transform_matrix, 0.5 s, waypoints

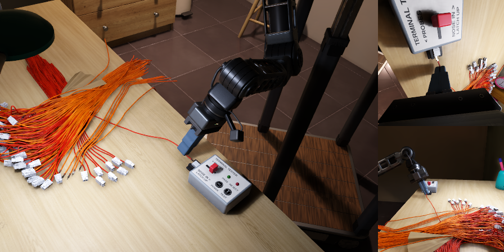R 423 563 30, 42 23 -88, 51 74 43, 1. Camera 388 1179 697, 4 -72 -69, -98 -15 10
matrix: -0.754 0.509 0.415 0.423 0.628 0.744 0.228 0.563 -0.192 0.433 -0.881 0.030; gripper: 0.001

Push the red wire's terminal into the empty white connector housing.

matrix: -0.758 0.519 0.395 0.424 0.632 0.736 0.244 0.563 -0.164 0.435 -0.885 0.028; gripper: 0.000
